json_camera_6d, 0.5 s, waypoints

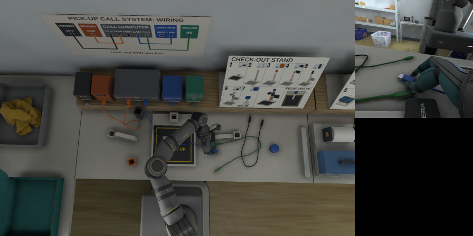R 190 171 1296, 58 35 74, -30 93 -21, 4, tips 13 26 104, 14 49 105, 5 37 56. Base. Camera 1314, 0 -22 -98
{"arm": {"position": [0.190, 0.171, 1.296], "rotation": [0.761, 0.101, -0.641, -0.300, 0.931, -0.210], "gripper": 0.004, "thumb": [0.013, 0.026, 0.104], "index": [0.014, 0.049, 0.105], "middle": [0.005, 0.037, 0.056]}, "base": [0.000, 0.000, 0.000]}

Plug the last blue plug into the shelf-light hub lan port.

{"arm": {"position": [0.172, 0.156, 1.252], "rotation": [0.789, -0.025, -0.614, -0.139, 0.966, -0.217], "gripper": 0.000, "thumb": [0.014, 0.034, 0.102], "index": [0.015, 0.042, 0.103], "middle": [0.006, 0.038, 0.053]}, "base": [0.000, 0.001, 0.001]}
